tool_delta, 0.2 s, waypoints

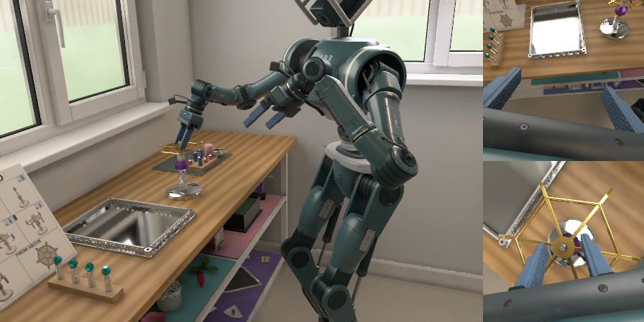R -236 465 1534, -41 89 -22, -45 1 89, 46. L 39 305 1170, -69 68 23, 53 27 80, 110. Base. Camera 660, -1 33 94, 100 3 0

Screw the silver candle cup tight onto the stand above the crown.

R501501480500499501500
